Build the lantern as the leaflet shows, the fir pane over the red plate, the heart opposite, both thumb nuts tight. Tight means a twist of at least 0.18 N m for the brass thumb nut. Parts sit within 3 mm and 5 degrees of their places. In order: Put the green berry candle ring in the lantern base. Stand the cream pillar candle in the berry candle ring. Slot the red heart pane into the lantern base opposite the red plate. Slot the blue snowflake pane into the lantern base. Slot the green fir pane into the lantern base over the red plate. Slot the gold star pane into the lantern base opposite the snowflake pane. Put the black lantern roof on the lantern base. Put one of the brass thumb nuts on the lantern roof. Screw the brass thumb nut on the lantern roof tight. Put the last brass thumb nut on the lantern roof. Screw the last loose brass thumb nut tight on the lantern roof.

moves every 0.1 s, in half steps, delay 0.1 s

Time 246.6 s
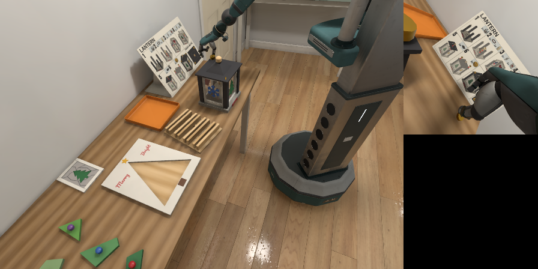C548 R493664544498599513401496513025t515519624i515575625m506544574e588555519

R498568564519484494500
R499556554516486495500
R501538537513490497500
R502522521507494499500
R502510510
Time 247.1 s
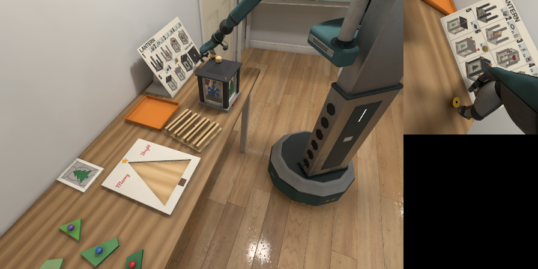C548 R493677557500597525400500502025t515519624i515575625m506544574e585568524

R500502504
R499500502500500500500
hold
hold
R503520499
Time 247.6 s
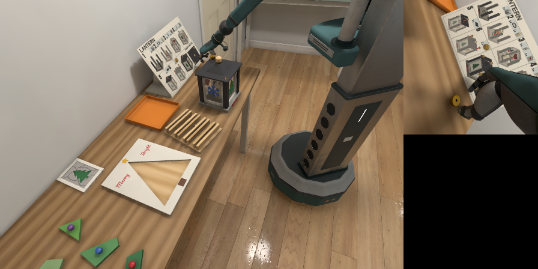C548 R493677558500597526400500502025t515519624i515575625m506544574e585569525

R500538500
R500542500
R500534500
R500528500
R500524500
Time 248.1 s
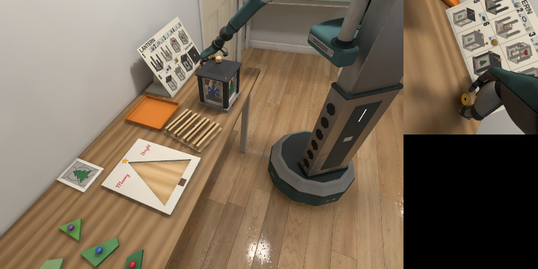C548 R493687558501597526400500502025t515519624i515575625m506544574e584576525

hold
R500504500
hold
hold
Rt500504500i500496500
hold
